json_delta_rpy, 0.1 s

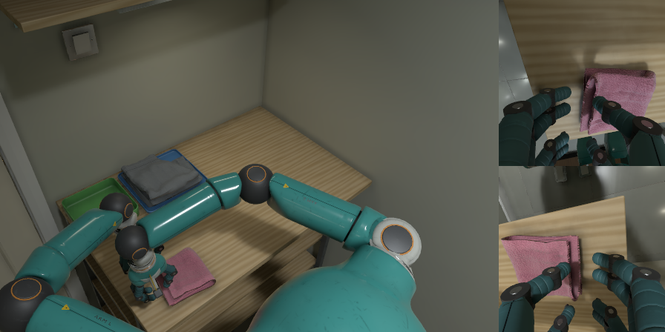R 425 161 872, 5 -16 -99, 9 98 -16, 26, tips 0 -23 145, 12 21 146, -12 21 146. L 504 153 872, -8 -15 -99, -7 -99 15, 26, tips 0 22 145, 12 -21 146, -12 -21 146. Base. Camera -142 356 1820, 57 -47 -67, -61 -79 4

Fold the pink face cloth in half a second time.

{"right": {"position": {"x": -0.2, "y": 0.3, "z": 0.6}}, "left": {"position": {"x": 0.1, "y": -0.6, "z": 0.4}, "rotation": {"roll": 0.4, "pitch": -0.3, "yaw": -0.1}}}
